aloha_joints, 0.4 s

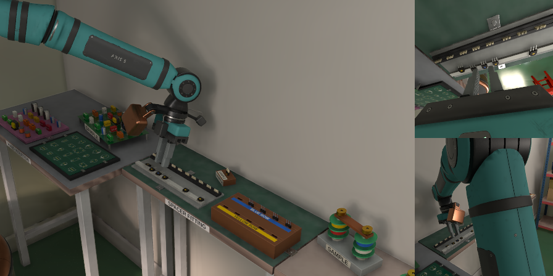R joints -19 22 96 -8 80 159, 735 199 51, -25 -24 -94, 68 -73 0, 22. Base. Camera 959 -1019 764, -7 88 -46, 100 8 1
[-0.332, 0.385, 1.683, -0.145, 1.392, 2.773, 0.20, 0.000, 0.000, 0.000]

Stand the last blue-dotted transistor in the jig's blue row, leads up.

[-0.330, 0.394, 1.693, -0.146, 1.376, 2.772, 0.16, 0.000, 0.000, 0.000]
